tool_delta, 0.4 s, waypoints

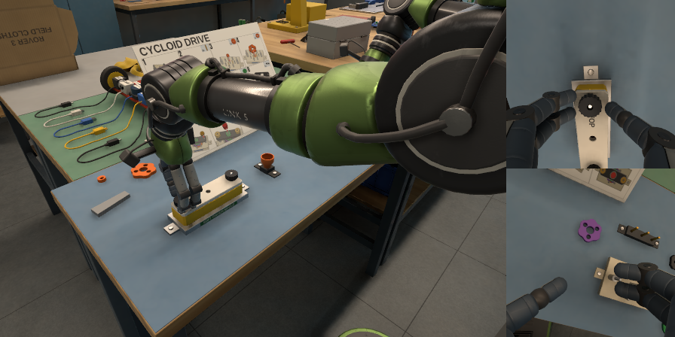R 234 317 768, -29 88 36, 36 -25 90, 49, tips 0 -34 131, 12 33 132, -12 33 132. L -137 383 467, 3 100 -4, -59 4 80, 34, tips 0 26 146, 12 -25 147, -12 -25 147. Base. Camera 449, 0 56 83, 100 0 0

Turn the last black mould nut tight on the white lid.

R500500500500500500501t500500500i500501500m500501500 L500500500500500500488t500494500i500507500m500505500
